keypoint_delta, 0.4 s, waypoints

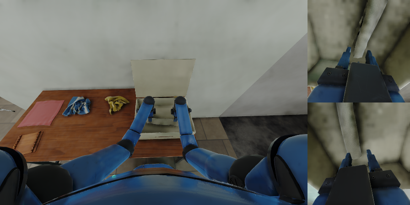R 180 775 419, 0 100 0, -3 0 100, 48. L -31 775 418, 0 100 0, 4 0 -100, 48. Base. Camera 858, 0 80 60, 100 0 0

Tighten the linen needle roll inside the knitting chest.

R510498497500501501500500501 L490499500501500501501500501 B500500500
